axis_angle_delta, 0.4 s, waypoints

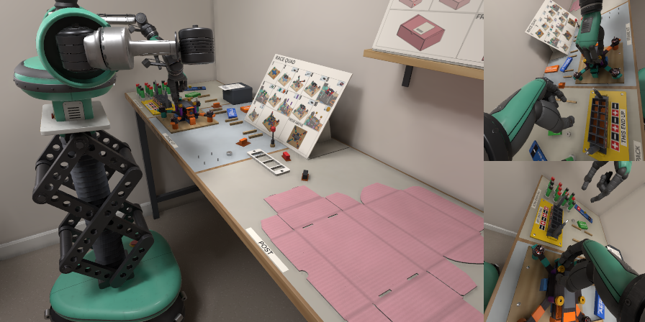R 359 134 93, 1 -1 -100, 31 95 -1, 21, tips 15 29 124, 24 65 125, 7 65 125, -10 40 66, -21 39 59. L 384 353 185, 0 0 -100, -64 77 -1, 21, tips 15 -22 125, 16 -72 125, 6 -44 75, -10 -40 66, -21 -39 60. Base. Camera 2 -1163 494, 40 79 -47, 89 -46 -1

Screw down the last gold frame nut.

right position: 0.1 0.0 0.0; rotation: 0.01 0.02 1.00 37.6; gripper: 2.1; thumb: 0.0 0.0 0.0; index: 0.0 0.0 -0.1; middle: 0.0 0.0 0.0; ring: 0.0 0.0 0.0; little: 0.0 0.1 -0.1
left position: 0.0 0.0 0.0; gripper: 2.1; thumb: 0.0 0.0 0.0; index: 0.0 0.1 0.0; middle: -0.1 0.0 0.1; ring: 0.0 0.0 0.0; little: 0.0 0.0 0.0
base: 0.0 0.0 0.0
